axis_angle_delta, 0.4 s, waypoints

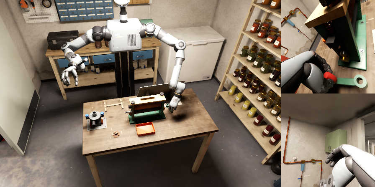R 594 -420 556, 81 14 -57, 52 -62 59, 45, tips 16 16 123, 26 77 124, 6 77 124, -13 40 66. L 533 329 100, -11 11 -99, -71 69 16, 12, tips 16 -33 122, 25 -62 125, 6 -59 125, -14 -42 56. Base. Camera 1579 -204 1288, -73 17 -66, 22 98 1

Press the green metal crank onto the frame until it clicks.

right position: -0.1 0.0 0.0; gripper: 4.4; thumb: 0.1 -0.1 0.0; index: 0.0 -0.1 0.0; ring: 0.0 0.0 0.0
left position: 0.1 -0.1 5.1; gripper: 0.0; thumb: 0.8 -4.0 -2.1; index: -0.2 2.6 -1.2; middle: 0.0 2.4 -1.5; ring: 0.0 0.0 0.0
